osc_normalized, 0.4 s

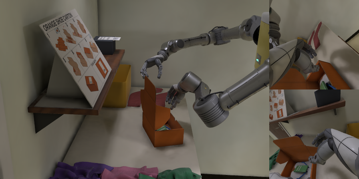R 583 -307 263, -4 78 -62, 100 5 0, 47, tips 13 19 134, 25 82 135, 6 82 135, -11 84 131. L 478 -244 125, 38 -12 -92, -1 99 -13, 36, tips 14 -24 134, 25 -77 136, 6 -76 135, -11 -77 131. Base. Camera 673 1338 803, 0 -94 -35, -100 -1 1

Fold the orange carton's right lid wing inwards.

[0.379, 0.010, -0.066, 0.011, 0.007, -0.013, 0.08, 0.000, 0.000, 0.000, 0.000, 0.000, 0.000, 0.000, 0.000, 0.000, 0.000, 0.000, 0.000, 0.077, -0.059, -0.237, 0.021, -0.051, -0.051, 0.30, 0.000, 0.000, 0.000, 0.000, 0.000, 0.000, 0.000, 0.000, 0.000, 0.000, 0.000, 0.000, 0.000, 0.000, 0.000]
